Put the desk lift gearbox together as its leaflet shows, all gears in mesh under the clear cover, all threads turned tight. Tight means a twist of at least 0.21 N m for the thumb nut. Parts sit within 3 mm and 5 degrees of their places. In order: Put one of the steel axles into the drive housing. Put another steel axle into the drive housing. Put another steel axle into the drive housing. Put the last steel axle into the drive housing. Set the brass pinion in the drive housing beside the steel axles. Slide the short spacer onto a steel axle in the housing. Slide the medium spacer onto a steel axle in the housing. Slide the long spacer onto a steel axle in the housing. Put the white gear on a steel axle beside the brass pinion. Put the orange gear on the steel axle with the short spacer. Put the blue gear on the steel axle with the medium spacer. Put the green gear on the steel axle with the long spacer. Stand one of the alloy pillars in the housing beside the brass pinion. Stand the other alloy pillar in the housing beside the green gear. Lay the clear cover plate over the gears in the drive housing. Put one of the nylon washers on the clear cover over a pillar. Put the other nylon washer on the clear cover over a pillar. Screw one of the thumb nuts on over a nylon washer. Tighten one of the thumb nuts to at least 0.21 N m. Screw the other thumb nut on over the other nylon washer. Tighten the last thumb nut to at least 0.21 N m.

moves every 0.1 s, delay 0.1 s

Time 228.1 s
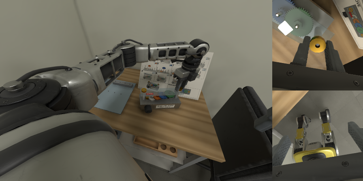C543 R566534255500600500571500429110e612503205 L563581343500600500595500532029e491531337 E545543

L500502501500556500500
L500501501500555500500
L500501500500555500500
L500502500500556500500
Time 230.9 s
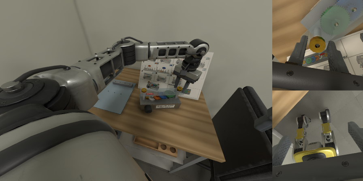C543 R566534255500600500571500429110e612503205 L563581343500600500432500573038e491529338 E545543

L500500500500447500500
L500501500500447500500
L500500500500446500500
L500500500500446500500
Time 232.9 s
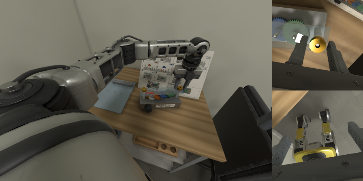C543 R566532255500600500571500429110e612502205 L563580343500600500600500503038e490528338 E545543

L500500500500446500500
L500500500500446501500
L500500500500450501500
L500500500500469500500
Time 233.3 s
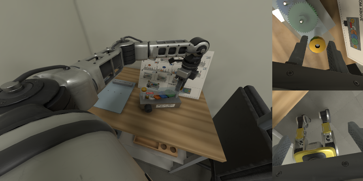C543 R566532255500600500571500429110e612502205 L563580343500600500567500574038e491529338 E545543

L500500500500489500500
L500500500500498500500
L500500500500500500482
hold
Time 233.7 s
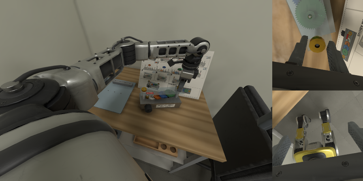C543 R566532255500600500571500429110e612502205 L563580343500600500544500590038e491529337 E545543

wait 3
L500500500
hold
hold
L500500500500522500500
L500500500500544500500
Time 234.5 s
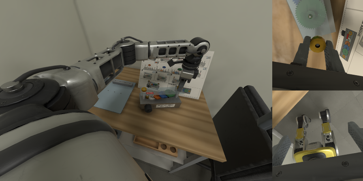C543 R566532255500600500571500429110e612502205 L563580343500600500545500590028e491529338 E545543

L500500500500553500490
L500500500500554500500
L500500500500554500500
L500500500500554500500
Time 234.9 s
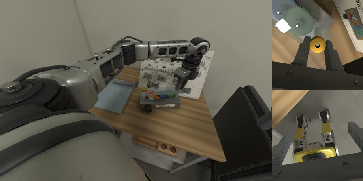C543 R566532255500600500571500429110e612502205 L563580343500600500592500538027e491529338 E545543

L500500500500554500500
L500500500500553500500
L500500500500553500500
L500500500500554500500
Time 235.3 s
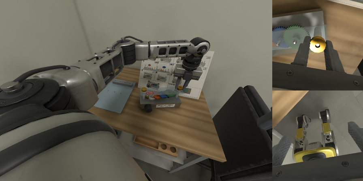C543 R566532255500600500571500429110e612502205 L563580343500600500592500461027e491529337 E545543

L500500500500554500500
L500500500500554500500
L500500500500554500500
L500500500500554500500
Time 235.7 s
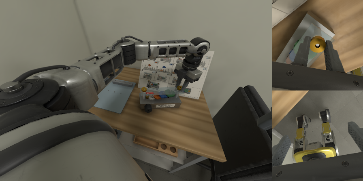C543 R566532255500600500571500429110e612502205 L563580343500600500536500407027e491529337 E545543

L500500500500553500500
L500500500500553500500
L500500500500554500500
L500500500500554500500
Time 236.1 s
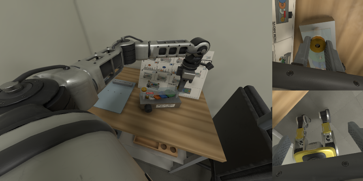C543 R566532255500600500571500429110e612502205 L563580343500600500458500409027e491528338 E545543

L500500500500554500500
L500500500500554500500
L500500500500554500500
L500500500500554500500
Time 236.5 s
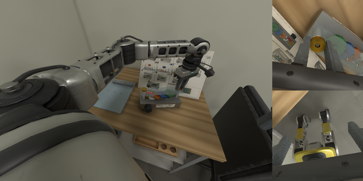C543 R566532255500600500571500429110e612502205 L563580343500600500406500467027e491528338 E545543

L500500500500553500500
L500500500500553500500
L500500500500554500500
L500500500500554500500
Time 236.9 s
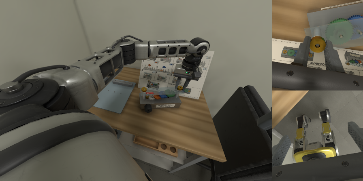C543 R566532255500600500571500429110e612502205 L563580343500600500410500544027e491528338 E545543

L500500500500554500500
L500500500500550500511
L500500500500532500500
hold
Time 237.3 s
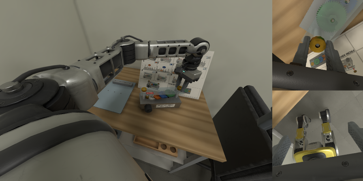C543 R566532255500600500571500429110e612502205 L563580343500600500467500594039e491528338 E545543

hold
L500500500500496500500
L500500500500478500500
L500500500500458500500
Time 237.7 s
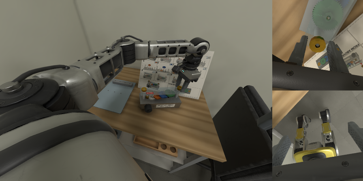C543 R566532255500600500571500429110e612502205 L563580343500600500475500597038e491528338 E545543

L500500500500448500500
L500500500500446500500e500496501
L500500500500446500500
L500500500500447500500
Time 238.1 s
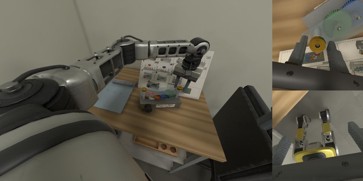C543 R566532255500600500571500429110e612502205 L563580343500600500419500558038e491527338 E545543

L500500500500447500500
L500500500500446500500
L500500500500446500500
L500500500500446500500
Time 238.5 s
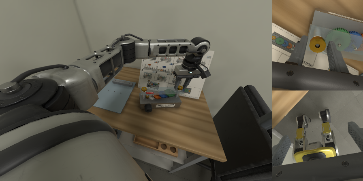C543 R566531255500600500571500429110e612501205 L563580343500600500402500483038e491527338 E545543

L500500500500447500500
L500500500500447500500
L500500500500446500500
L500500500500446500500
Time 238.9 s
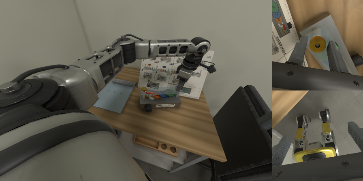C543 R566531255500600500571500429110e612501205 L563580343500600500443500418038e491527338 E545543

L500500500500447500500
L500500500500447500500
L500500500500446500500
L500500500500446500500
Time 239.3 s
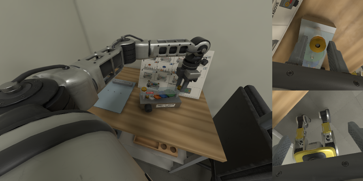C543 R566532255500600500571500429110e612501205 L563580343500600500519500402038e491528338 E545543

L500500500500446500500
L500500500500447500500
L500500500500447500500
L500500500500446500500
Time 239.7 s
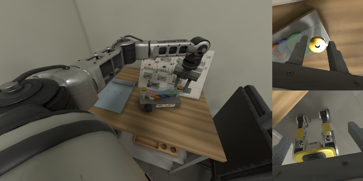C543 R566531255500600500571500429110e612501205 L563580343500600500584500446038e491528337 E545543

L500500500500446500500
L500500500500447500500
L500500500500447501500
L499500500500446501500
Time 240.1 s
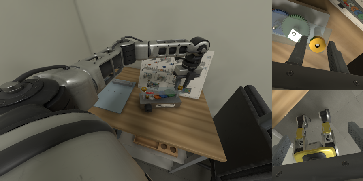C543 R566531255500600500571500429110e612501205 L563580343501600500598500522038e491529338 E545543

L500500500500446500500
L500500500500450500500
L500500500500469500500
L500500500500489500500
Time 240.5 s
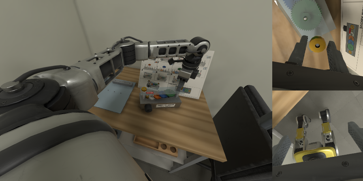C543 R566531255500600500571500429110e612501205 L563580343500600500554500584038e491529338 E545543

L500500500500498500500
L500500500500500500481
hold
hold
